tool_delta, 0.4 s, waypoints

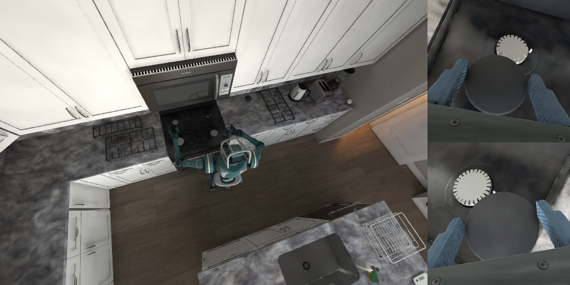R 238 1624 842, -62 67 41, 56 0 83, 89. L -379 1622 872, -25 61 76, 95 0 31, 75. Base. Camera 1722, 6 92 39, 100 -6 0

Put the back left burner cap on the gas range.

R508455584501501500490 L500530586500500500490
